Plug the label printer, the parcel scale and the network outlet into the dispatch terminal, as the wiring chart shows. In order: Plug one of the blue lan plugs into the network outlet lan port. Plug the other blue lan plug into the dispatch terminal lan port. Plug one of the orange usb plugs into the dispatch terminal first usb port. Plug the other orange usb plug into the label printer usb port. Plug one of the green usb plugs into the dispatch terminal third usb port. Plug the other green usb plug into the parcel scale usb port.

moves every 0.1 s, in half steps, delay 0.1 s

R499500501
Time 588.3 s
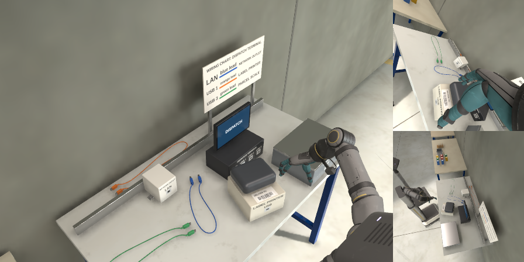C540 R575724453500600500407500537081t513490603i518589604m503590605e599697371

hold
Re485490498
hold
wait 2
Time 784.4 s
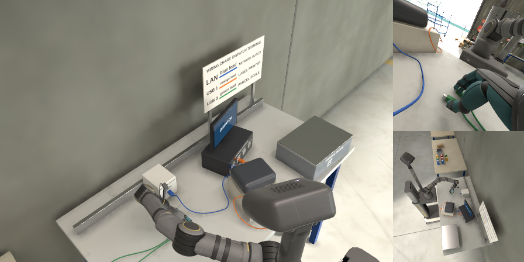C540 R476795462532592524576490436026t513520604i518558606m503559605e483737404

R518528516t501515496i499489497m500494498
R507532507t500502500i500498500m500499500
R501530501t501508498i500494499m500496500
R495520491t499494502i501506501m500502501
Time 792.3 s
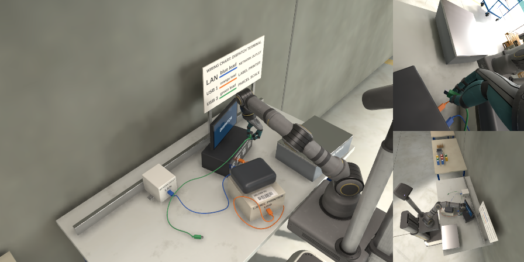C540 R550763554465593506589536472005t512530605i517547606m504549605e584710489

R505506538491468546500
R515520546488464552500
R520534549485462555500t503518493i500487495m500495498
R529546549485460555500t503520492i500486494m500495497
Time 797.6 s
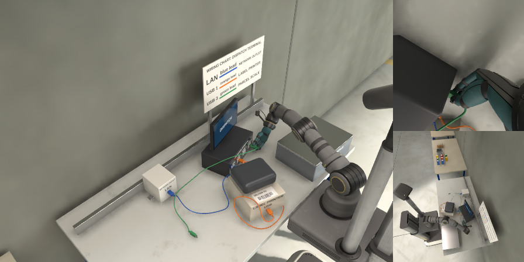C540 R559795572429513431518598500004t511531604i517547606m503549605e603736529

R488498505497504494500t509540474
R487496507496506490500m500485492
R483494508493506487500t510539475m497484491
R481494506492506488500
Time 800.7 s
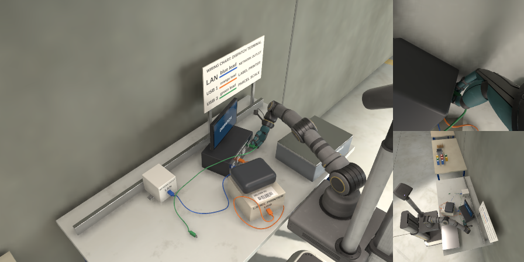C540 R558794573428514432520598499009t509531604i519552607m507554606e604738530

R533486518501500501500t502486500i499513497m498515499
R532466511504492507500t502487501i499512498m498512500
R526442495506484516500t502492501i500506500m497505500
R513422469510470526500i500500501m498498500
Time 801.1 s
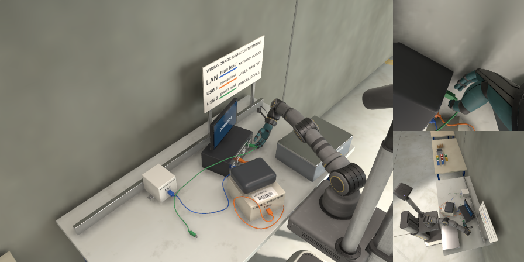C540 R562791576429514431519598500035t511518604i517564604m506567605e606737531

R497414440515460535500t501499500m498496500e482424465
R480418418518454540500
R467426405519450545500
R460438406521450546500
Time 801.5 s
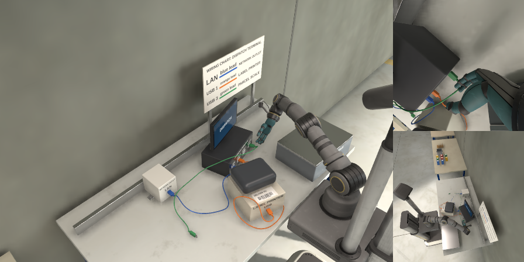C540 R562778567442508419500600510034t512516604i518563605m503563605e603725525

R454448412522448548500
R450458421525450548500
R445466428525450548500
R442472437528452548500
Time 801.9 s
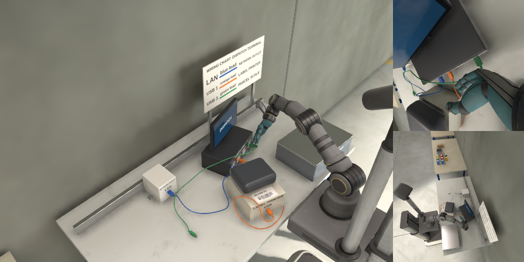C540 R557771554462506408475595517034t512516604i518563605m503563605e601718520

R440474441529452547500
R439474445532454547500
R439474442532454547500
R438472438532456547500
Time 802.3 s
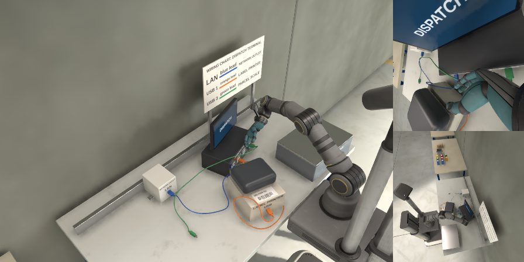C540 R548767544484514402447582520034t512516604i518563605m503563605e599714516

R438470435532456547500e483478464
R438470432533456545500
R438472429533456545500
R442476428531456542500
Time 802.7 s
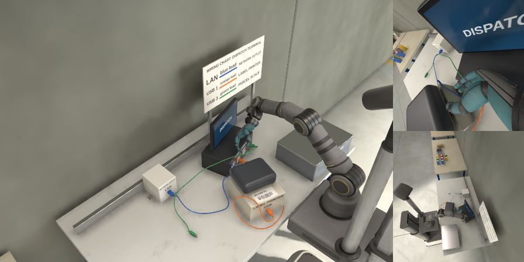C540 R538763533504532405421559516034t512516604i518563605m503563605e596710509

R448484431528460539500
R455492439523464534500
R463500450520470528500
R475502466513480518500
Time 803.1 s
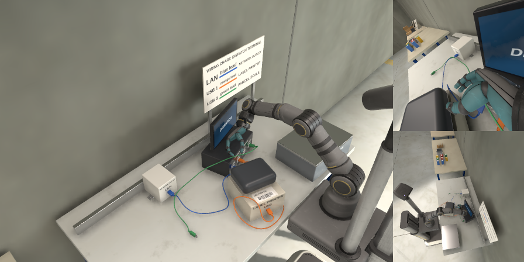C540 R531761524515546412409542506034t512516604i518563605m503563605e595708505

R488502484507488510500
hold
R500500500
hold
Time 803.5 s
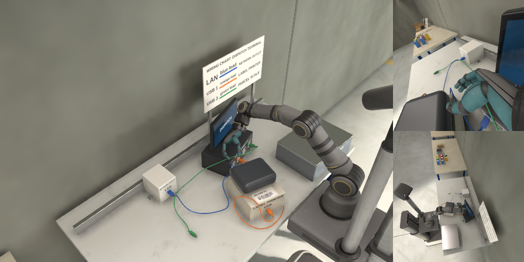C540 R528762520519552417406534500034t512516604i518563605m503563605e594708504

hold
B500503500
B499514500
B499530499
B498546499
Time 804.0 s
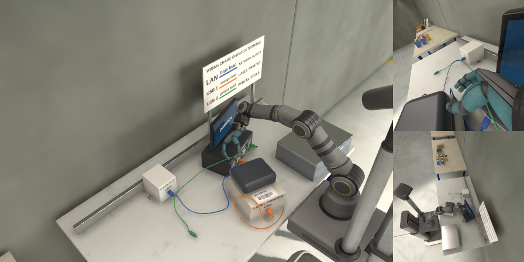C540 R527761518519552417406534500034t512516604i518563605m503563605e591708500

B498556499
B497560499
B498558499
B498550499
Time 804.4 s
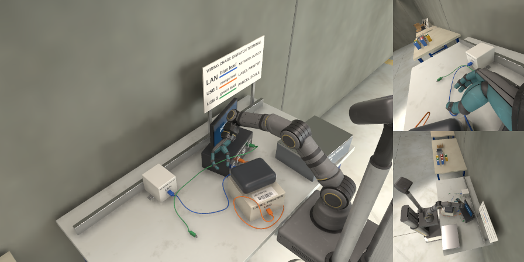C540 R511762501519552417406534500034t512516604i518563605m503563605e575708484

B499538499
B499522500
hold
hold
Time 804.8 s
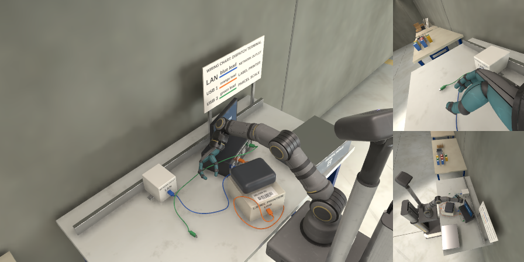C540 R502762491519552417406534500034t512516604i518563605m503563605e568708476

hold
hold
hold
hold
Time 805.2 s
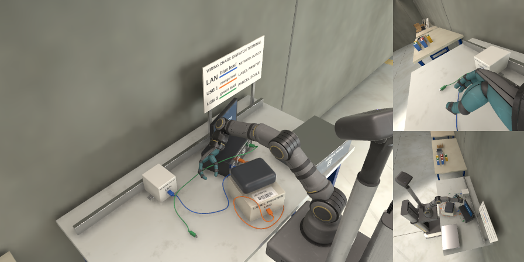C540 R502762492519552417406534500034t512516604i518563605m503563605e568708476

hold
R491504487504492507500
R480510472508482515500
R468522453513470523500
R460532442519460529500
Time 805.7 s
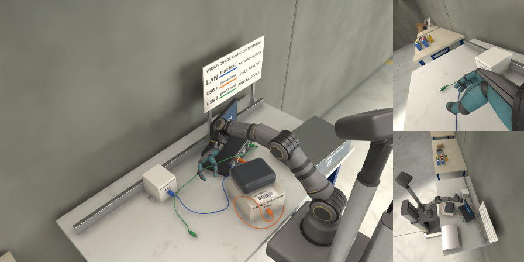C540 R501762490520554418405532498034t512516604i518563605m503563605e568708476

R455540430520454533500
R452548424521450538500
R451550420520450539500
R453552419521448538500
